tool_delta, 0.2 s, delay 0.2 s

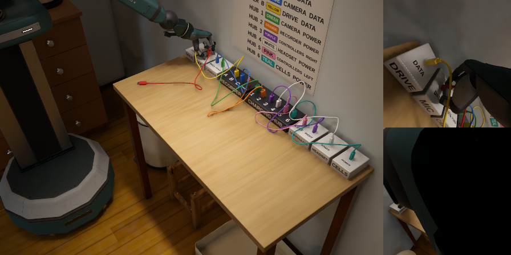R 31 853 1351, 34 90 -27, 80 -12 59, 2, tips 16 34 106, 18 57 110, 6 45 62. Base. Camera 897, -3 68 73, 100 5 0

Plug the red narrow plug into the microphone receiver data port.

R506501492500500499508t501493500i499510497m500498510 B500500500
